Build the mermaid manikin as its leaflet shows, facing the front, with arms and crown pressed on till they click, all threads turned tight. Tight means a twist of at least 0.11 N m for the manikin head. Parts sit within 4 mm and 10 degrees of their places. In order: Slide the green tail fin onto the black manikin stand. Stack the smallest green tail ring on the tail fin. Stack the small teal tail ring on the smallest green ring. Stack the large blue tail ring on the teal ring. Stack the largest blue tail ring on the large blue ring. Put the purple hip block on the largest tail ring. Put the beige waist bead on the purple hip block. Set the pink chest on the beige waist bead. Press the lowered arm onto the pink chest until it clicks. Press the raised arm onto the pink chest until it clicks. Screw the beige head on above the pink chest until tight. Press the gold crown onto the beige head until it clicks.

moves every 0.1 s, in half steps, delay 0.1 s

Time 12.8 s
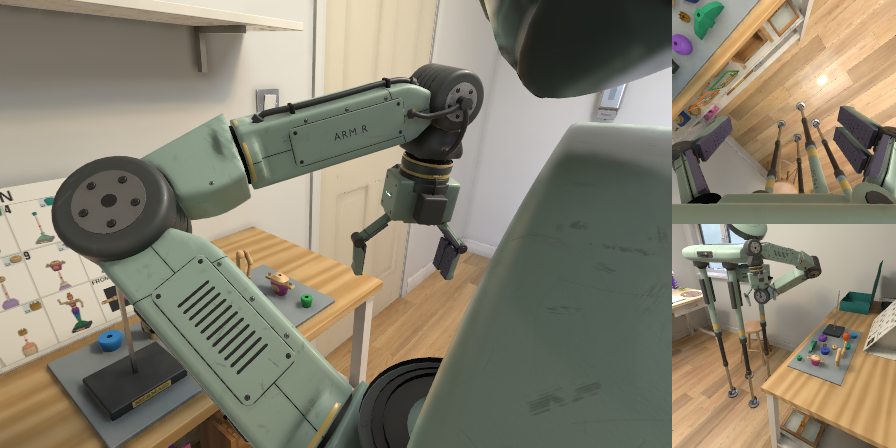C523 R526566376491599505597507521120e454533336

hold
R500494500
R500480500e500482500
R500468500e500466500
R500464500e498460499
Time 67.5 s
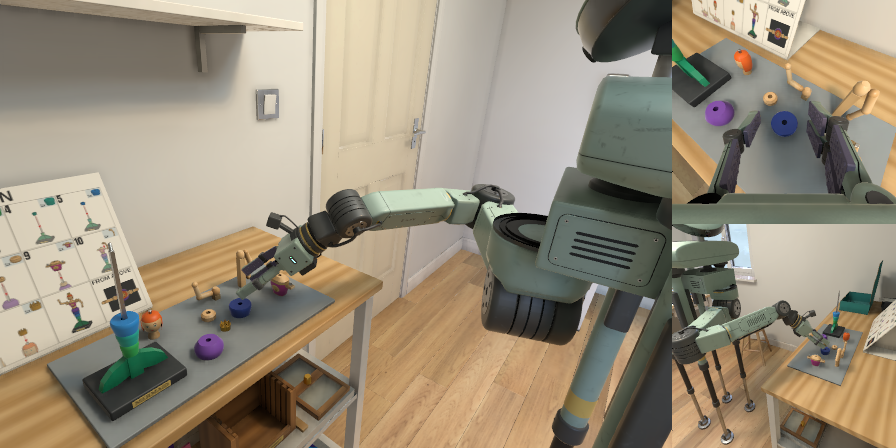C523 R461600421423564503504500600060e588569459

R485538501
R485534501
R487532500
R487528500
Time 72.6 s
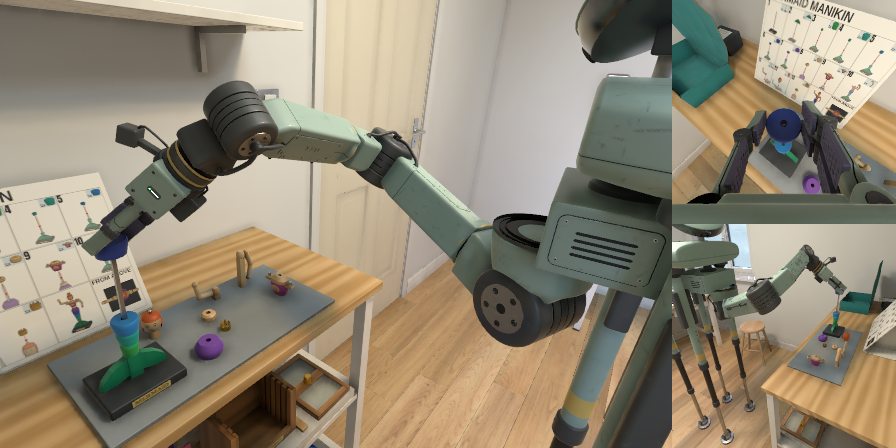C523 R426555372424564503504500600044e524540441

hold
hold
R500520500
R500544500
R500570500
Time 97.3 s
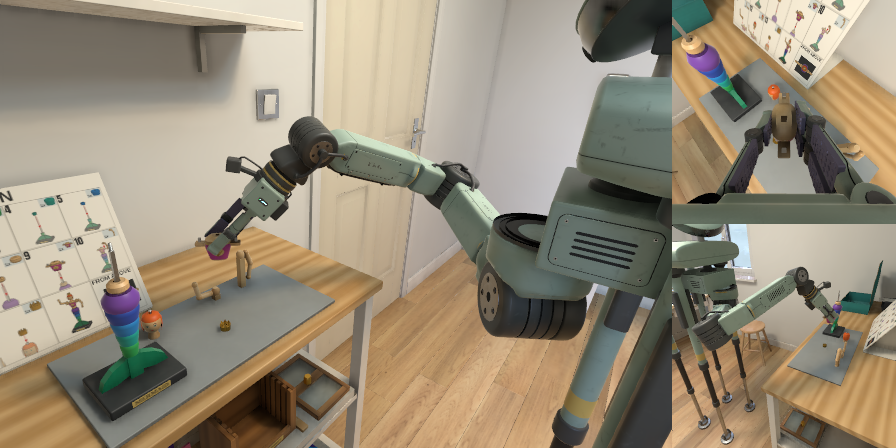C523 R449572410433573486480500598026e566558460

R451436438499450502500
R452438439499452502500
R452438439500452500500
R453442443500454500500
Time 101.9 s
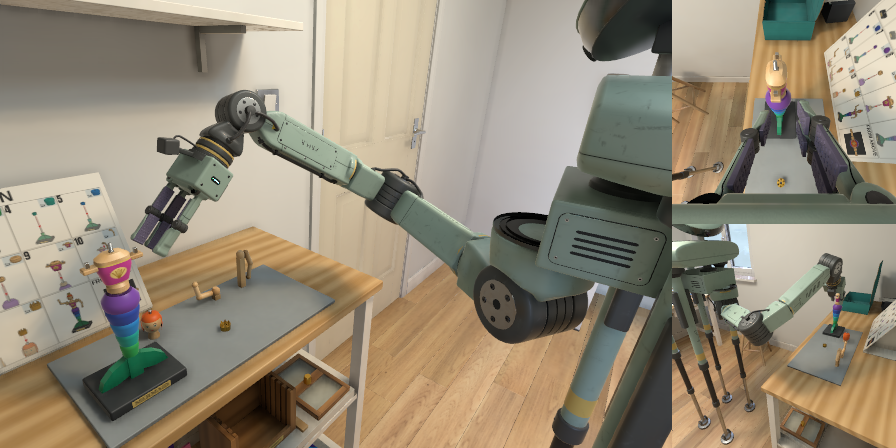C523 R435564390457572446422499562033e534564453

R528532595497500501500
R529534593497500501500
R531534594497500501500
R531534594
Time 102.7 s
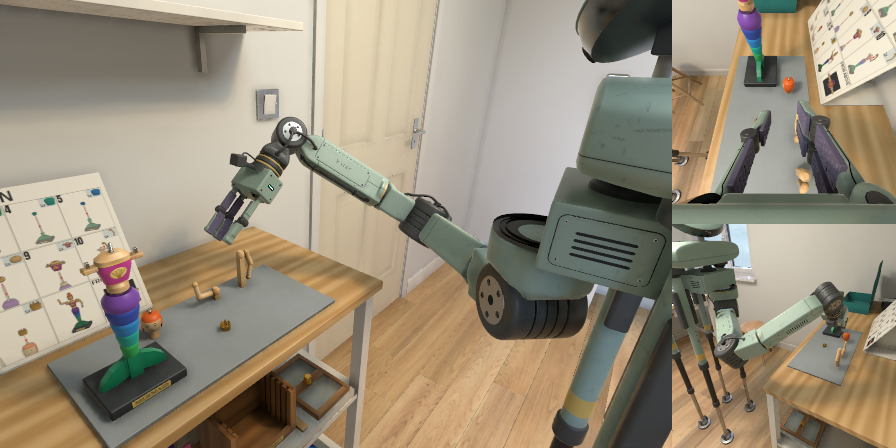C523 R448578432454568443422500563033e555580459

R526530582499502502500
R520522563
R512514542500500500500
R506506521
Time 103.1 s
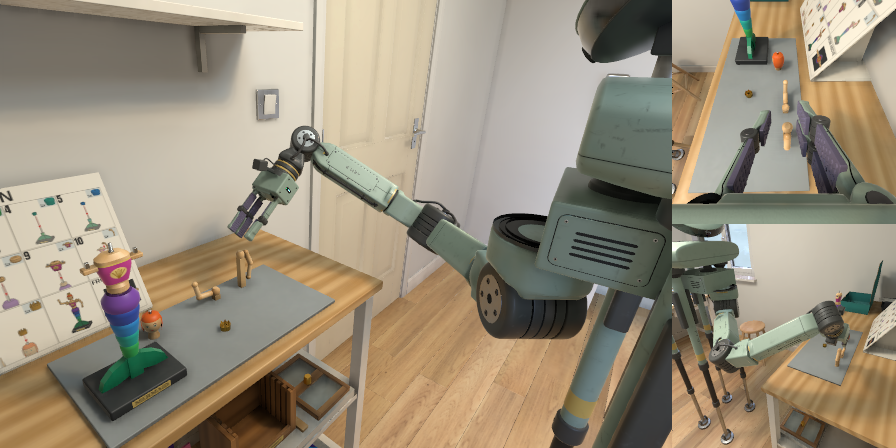C523 R454584449453567443423500563033e560583460

R503502505
hold
hold
R496518494
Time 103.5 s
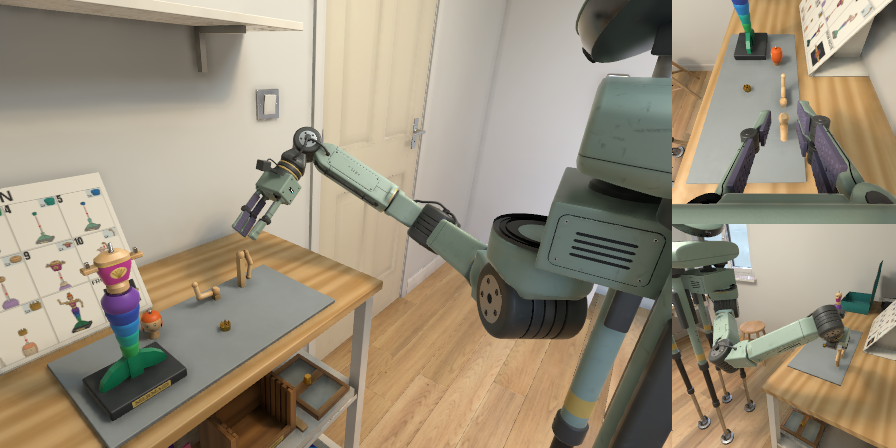C523 R454585452453567442422500563033e560583460

R491534489500498500500
R490538486
R490536486
R491532489
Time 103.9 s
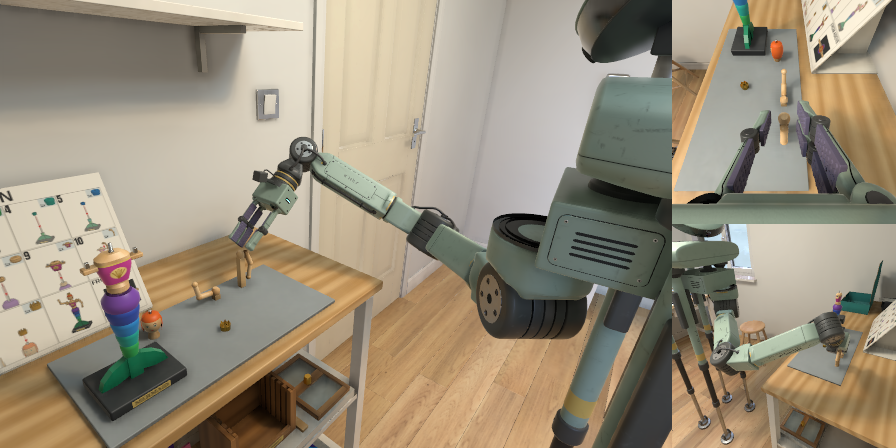C523 R453592450454567442422500562033e559587459

R494526492
R497516495
hold
hold
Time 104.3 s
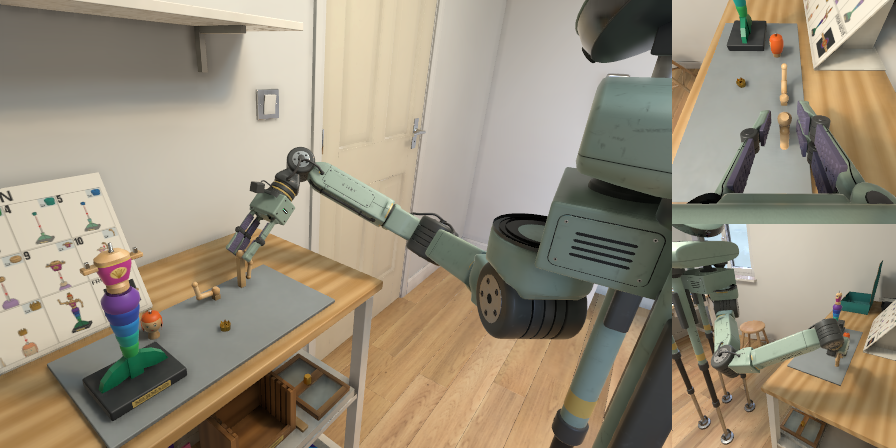C523 R452596448454567442422500562033e560590458

R500498500500500500467
hold
hold
hold
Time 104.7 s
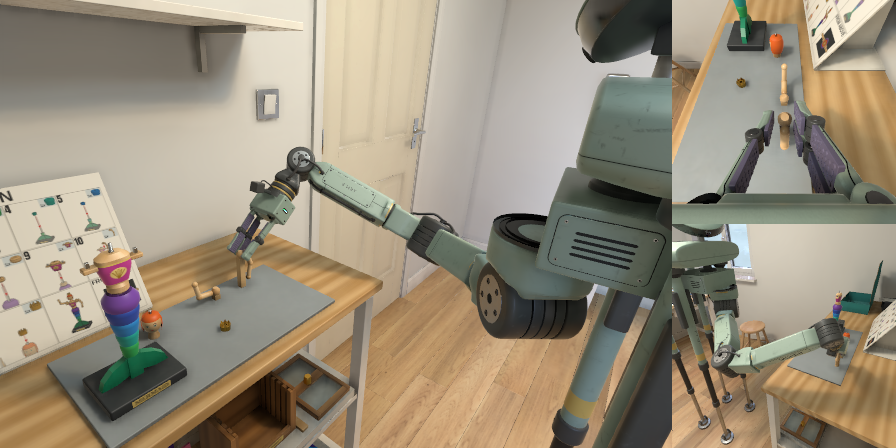C523 R452596448454567442422500562021e560590458

hold
hold
R500500500
hold
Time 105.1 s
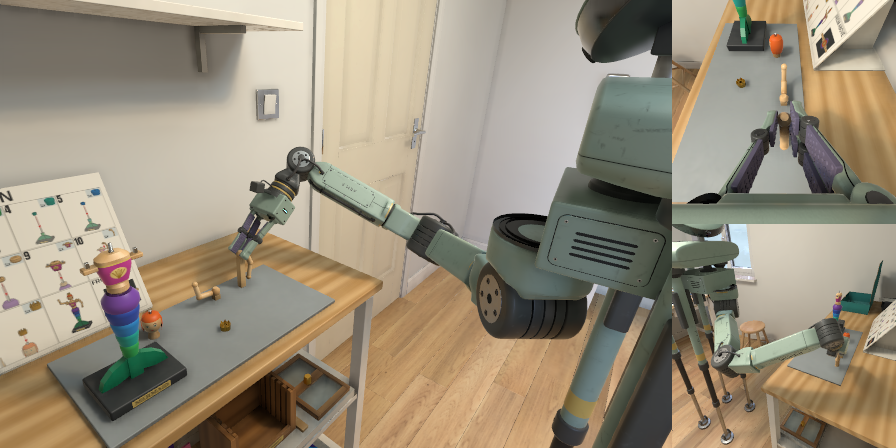C523 R451596448453567442422500562015e559590458

hold
R500494500
R500488500
R500482500
R500478500
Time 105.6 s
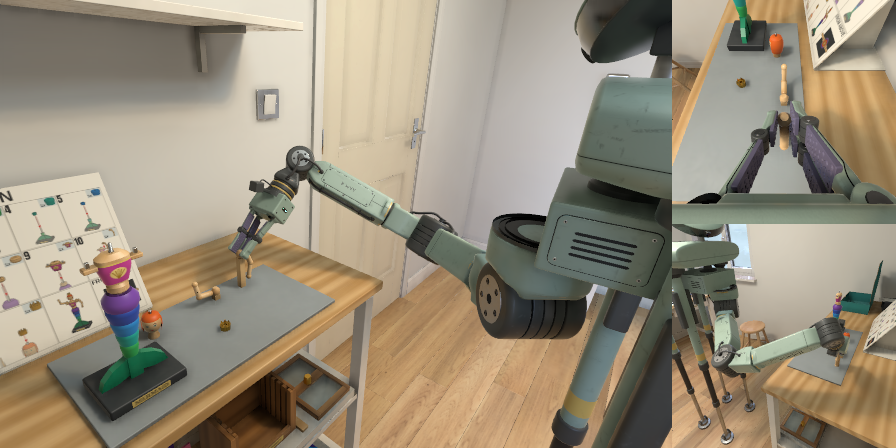C523 R451595448454567442422500562015e559589459

R502484501
hold
hold
hold
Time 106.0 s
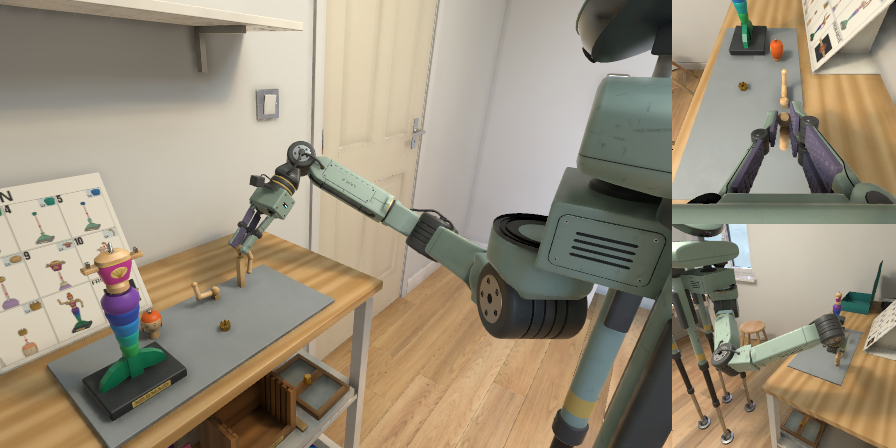C523 R451593448453567442422500562015e559588459

hold
R501476498
R502452492503500497500
R515442465512498489500
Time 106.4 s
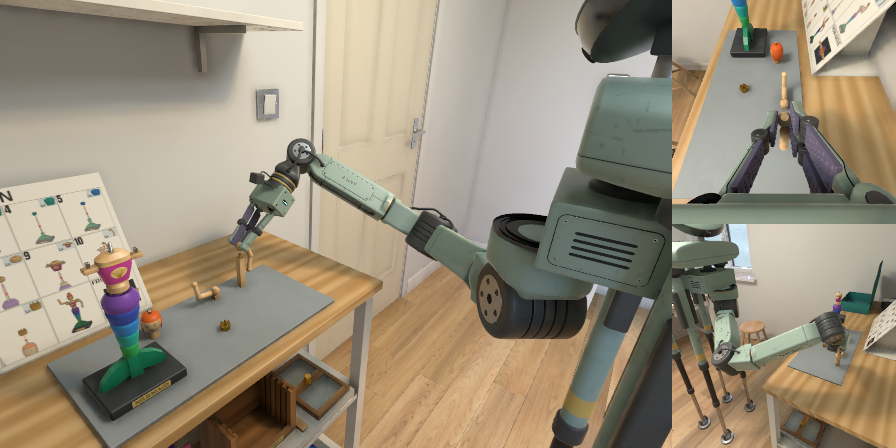C523 R452589448454567442422500562015e559587459

R523446436520498483500
R516450417519500485500
R500452408511498491500
R480456405501498498500
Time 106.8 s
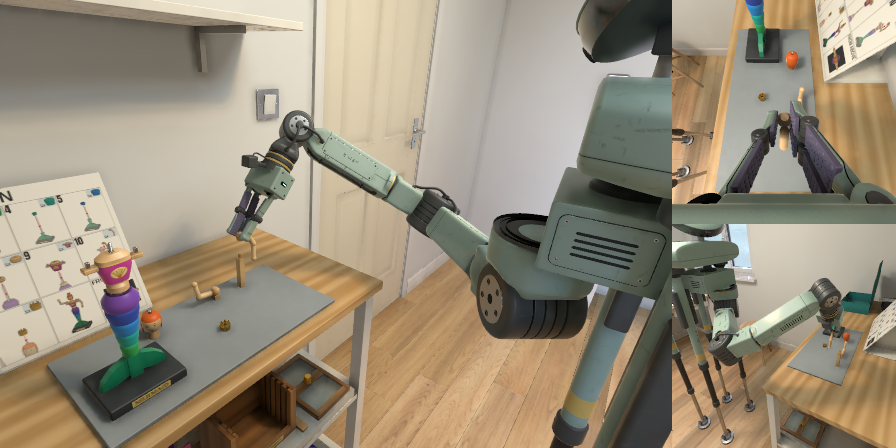C523 R455578433461578452422500562015e558575460

R465456407494498504500
R460458409491498508500
R458458407489498507500
R457458406489500507500
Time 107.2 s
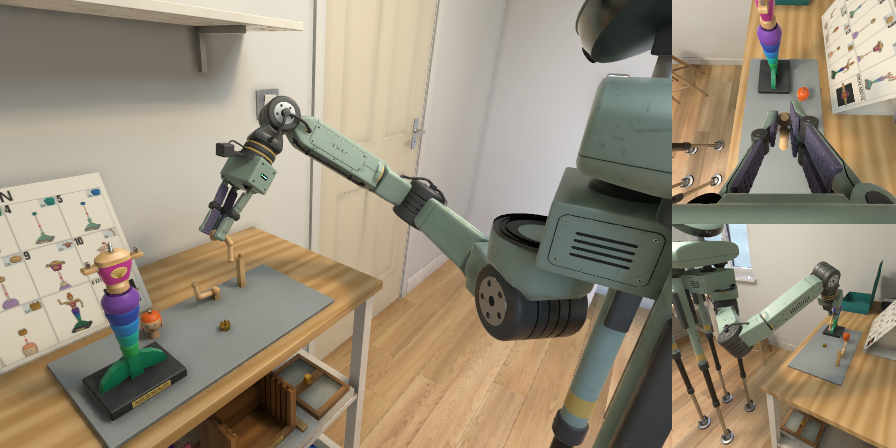C523 R447568413460576448421500561015e550569458

R457458406489500507500
R461460412491500508500
R465462419491500508500
R472470436492500506500
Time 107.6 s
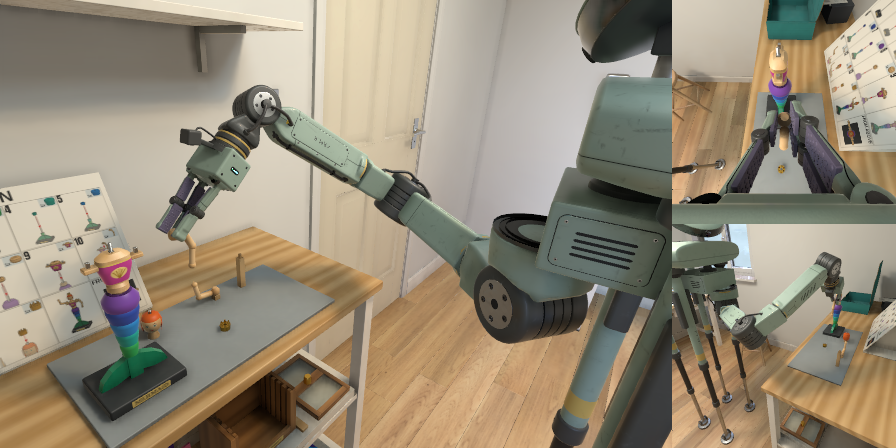C523 R437558391456569443420500561015e536563453

R480480458494500504500
R490490480
hold
hold
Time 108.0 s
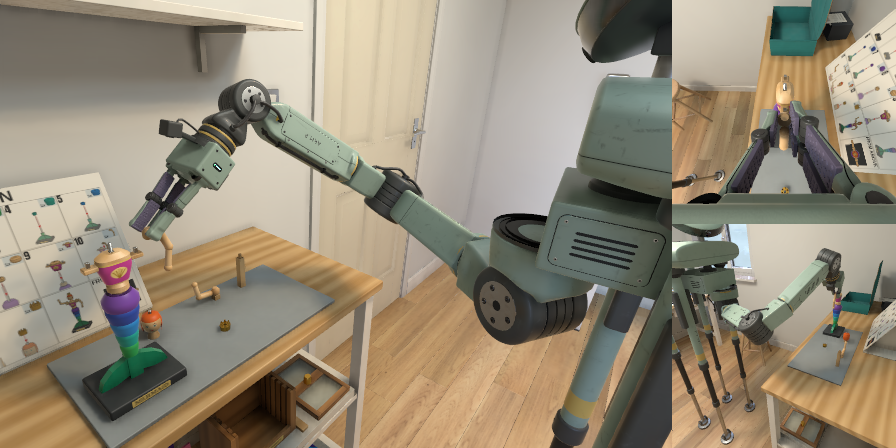C523 R435556385455567441420500561015e532562452

hold
R492502491500498500500
R485502482
R481502479500498500500
R485504482
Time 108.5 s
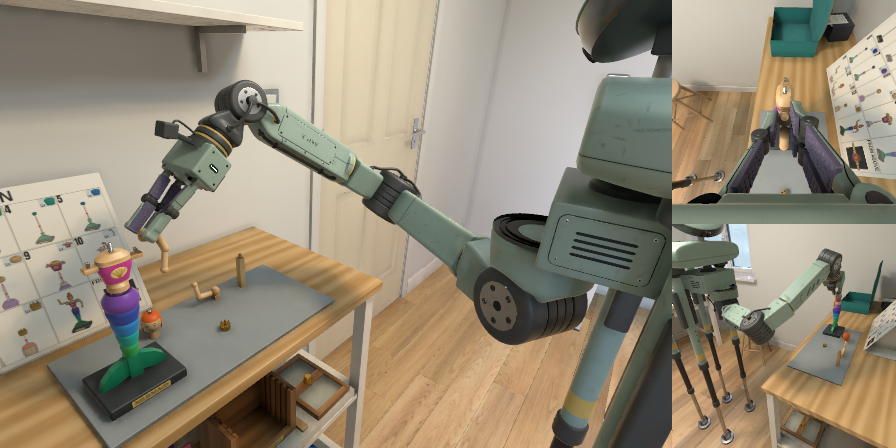C523 R433556383456567440420500560015e531562451

R492508491
R499512497
R500512500
R500512500
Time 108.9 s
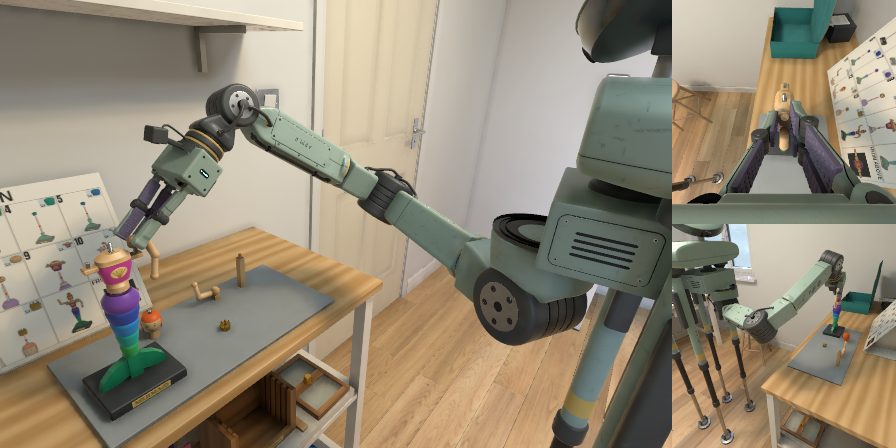C523 R431558381456567440420500559015e529563450

R500508500
hold
hold
R501510498
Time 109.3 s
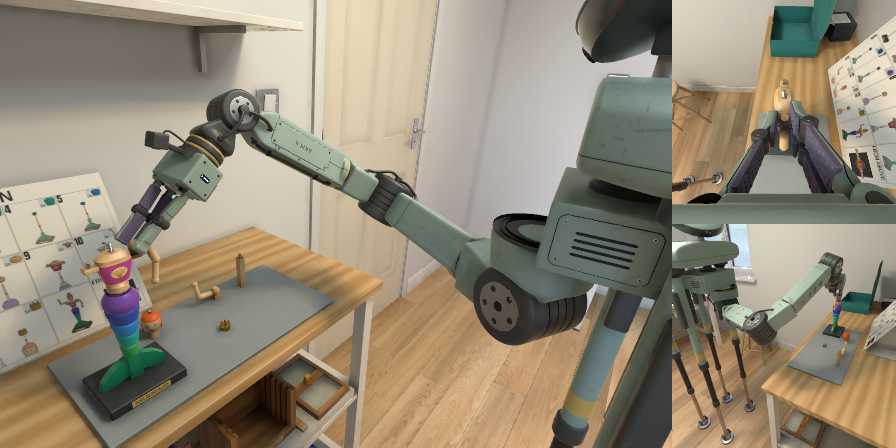C523 R431559381456567440420500559015e529564450

R501520498
R500528500
R500534500
R500534500
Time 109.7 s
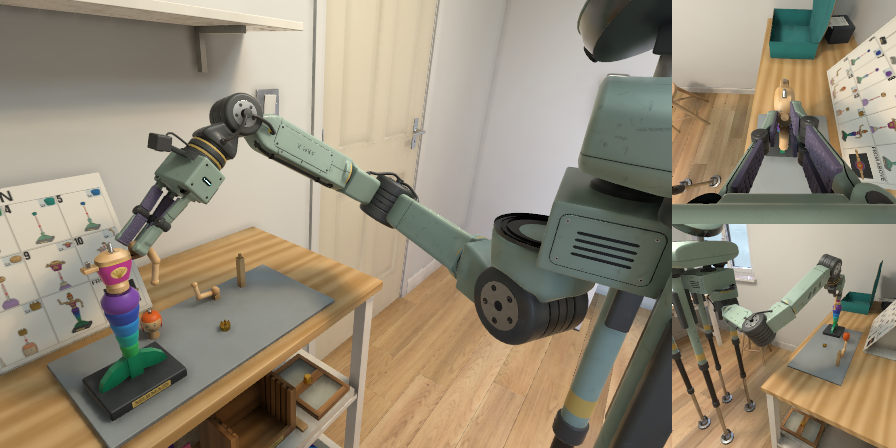C523 R431560381454565440420499560015e530565451

R498532499504500493500
R498522499
R498510499
R498498499
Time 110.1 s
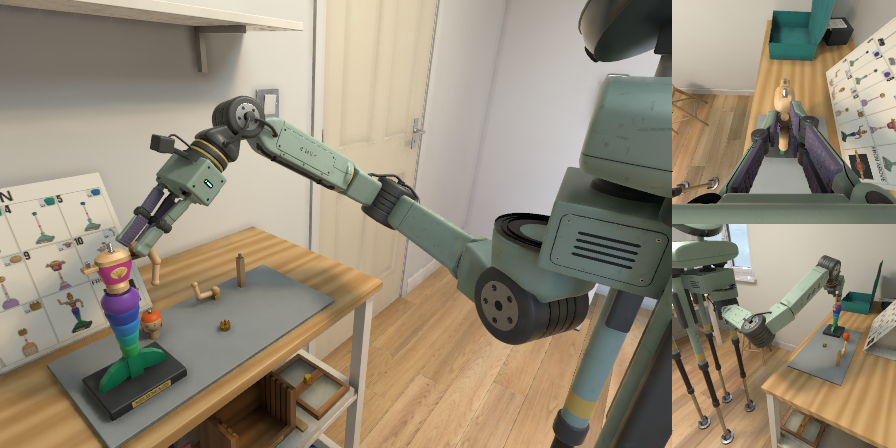C523 R431560380453565440420498560015e530566451

R500490500
R500490500
hold
R500496500
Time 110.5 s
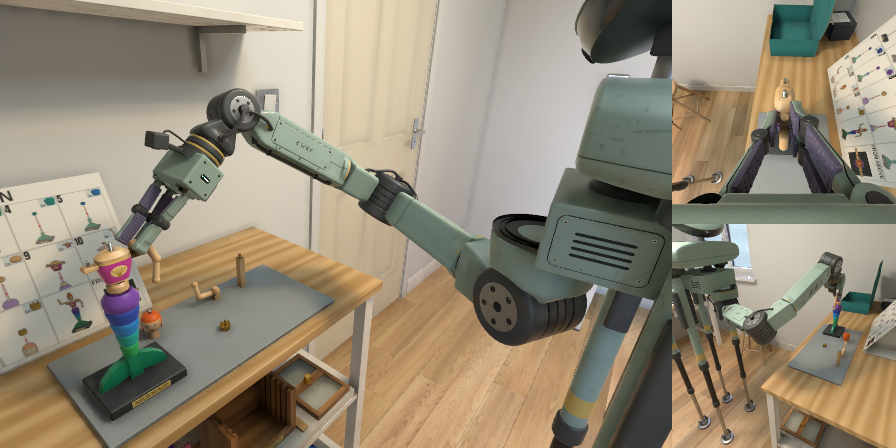C523 R431559380456567441420500560015e529563450

hold
R500498500
R500504500
R500508500498500499517
hold
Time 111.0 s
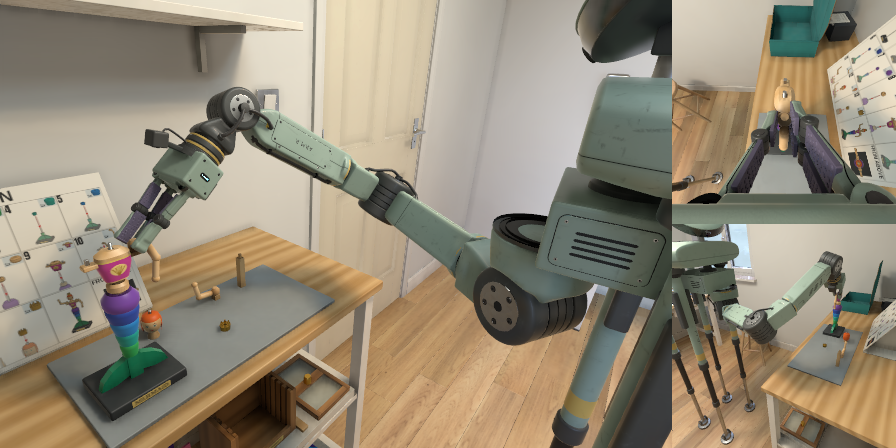C523 R431559380455567441420500560015e529563450

hold
R500502500500500500500
hold
hold
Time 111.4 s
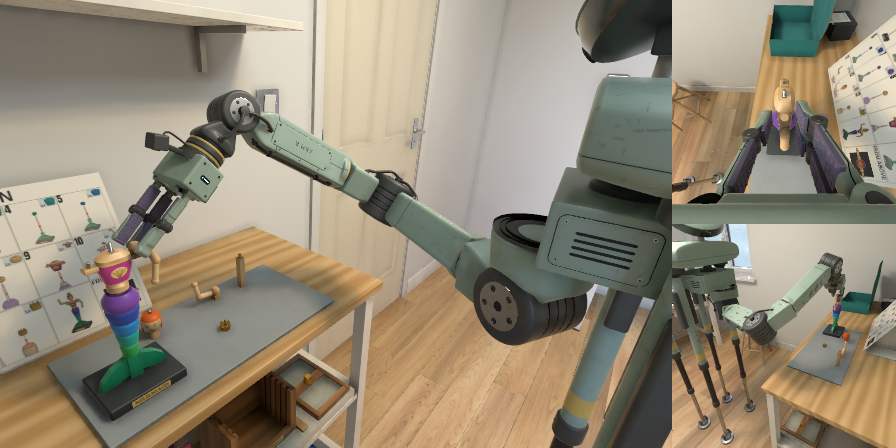C523 R431560380456567440420500560032e529564450

hold
hold
R513494519
R526492542503498499500
R529512566506496496500
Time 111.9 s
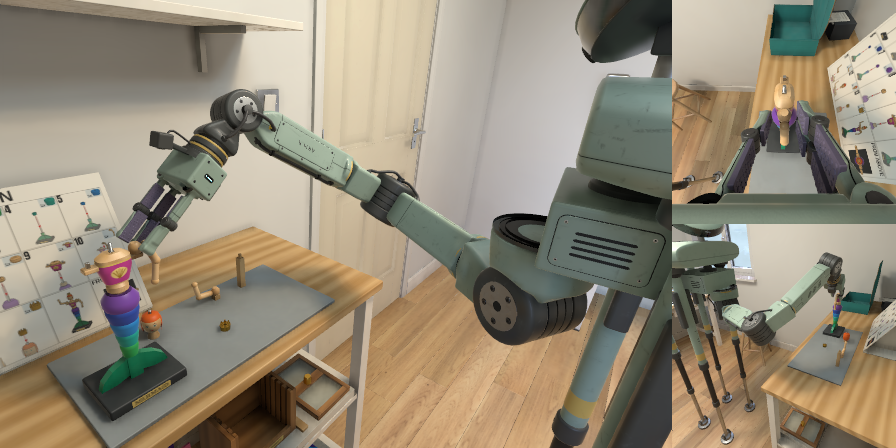C523 R434559385456568441420500559032e532564452

R522536581511492491500
R515558585516490488500
R509568583519488487500
R507574584521486486500
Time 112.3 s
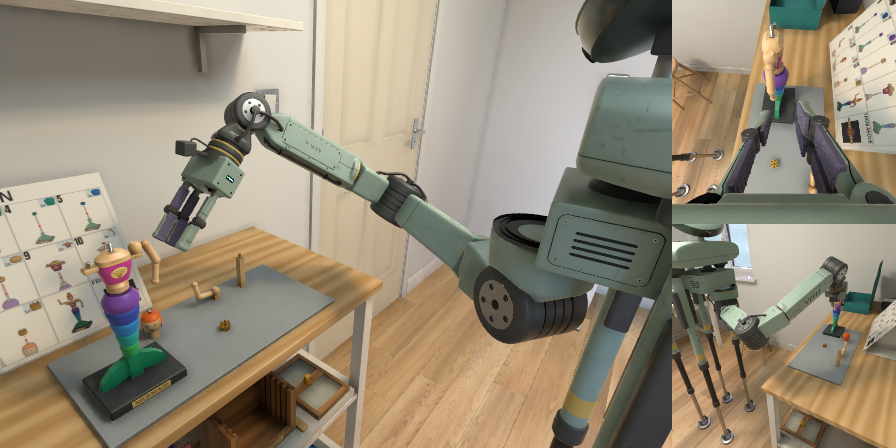C523 R438570403466577446416500554032e536566454

R503572581521488488500
R503574581523488488500
R505574582523488488500
R504570579522488490500
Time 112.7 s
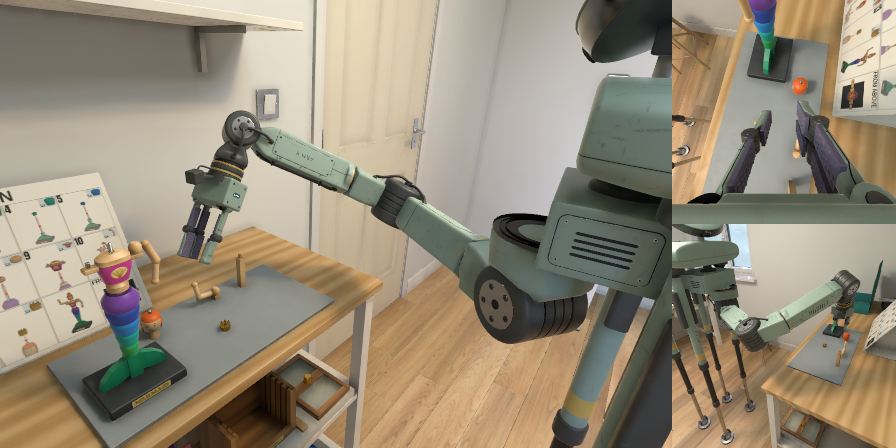C523 R439586421478587456411500545032e536567454

R504564573520490492500
R503550558515492492500
R502534539512494495500
R502518520
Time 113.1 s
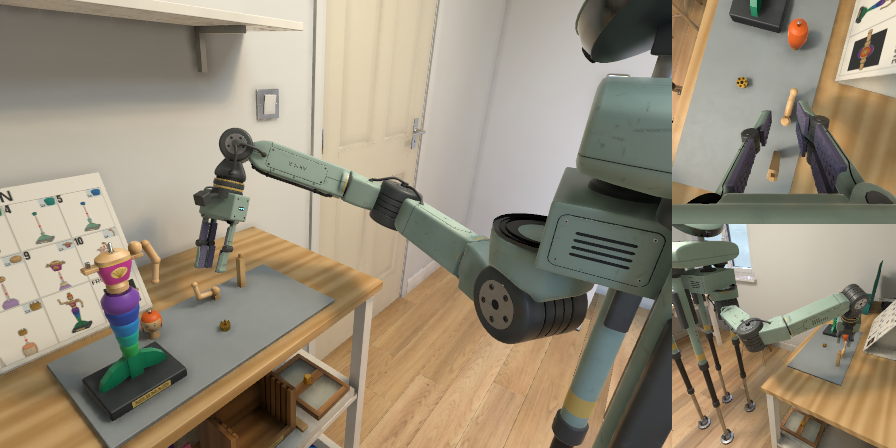C523 R439597434485592464408500539032e535568453

hold
hold
hold
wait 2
R497516497
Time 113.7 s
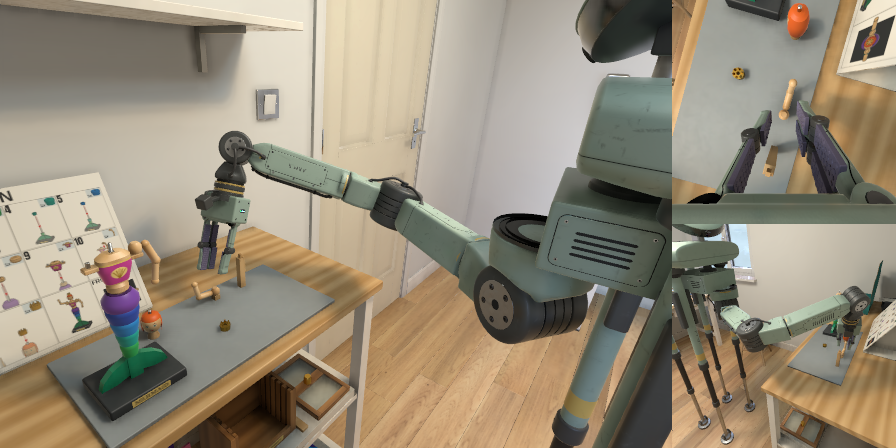C523 R440598434485593465408500539032e535568454

R496534494501502498500
R496540492
R498536493
R499530496
